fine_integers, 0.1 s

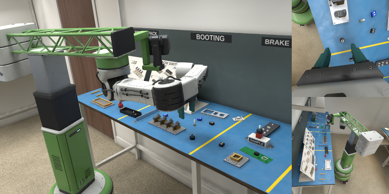R 574 205 1009, -7 15 -99, 32 94 12, 65. Base. Camera 1059 -895 1581, -51 78 -37, 86 51 -10
57390,20524,100855,-4935,-30042,-2166,6540,0,0,0

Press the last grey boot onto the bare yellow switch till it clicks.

57353,20292,100891,-4934,-30034,-2114,6540,6,-4,-3
